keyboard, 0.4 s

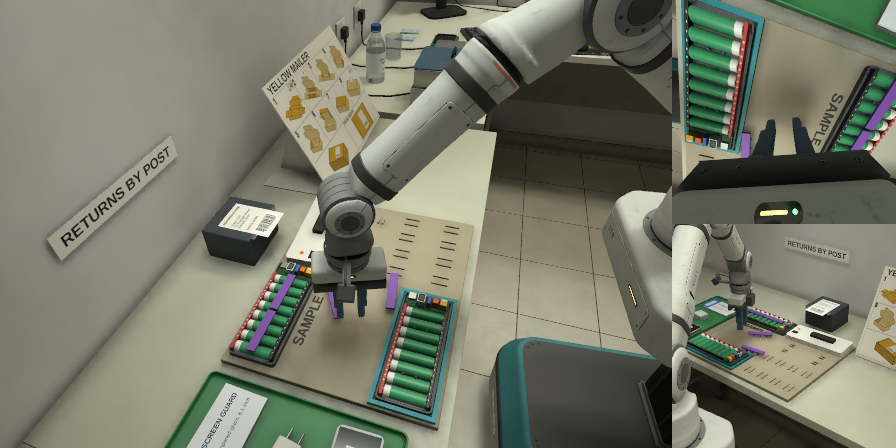R -4 592 451, 1 100 -1, -100 0 -4, 24. Base. Camera 1408, -3 66 75, 100 5 0

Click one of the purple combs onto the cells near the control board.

> a26 w45 q7
